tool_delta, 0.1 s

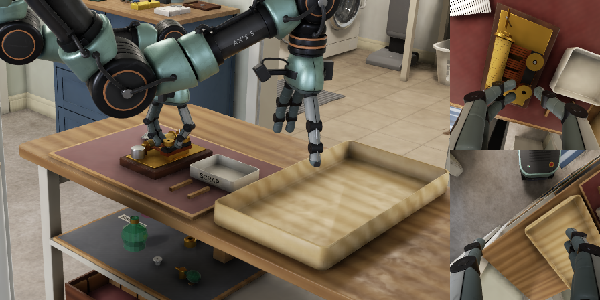R 139 436 1148, 0 100 0, -26 -1 96, 126, tips 0 -75 146, 12 74 147, -12 74 147. L -102 613 1583, 0 100 0, 90 0 -43, 29, tips 0 23 146, 12 -22 147, -12 -22 147. Base. Camera 693, 1 37 93, 100 -4 0

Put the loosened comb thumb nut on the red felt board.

R500500500 L499499500500500555501t500500500m500500500 B500500500
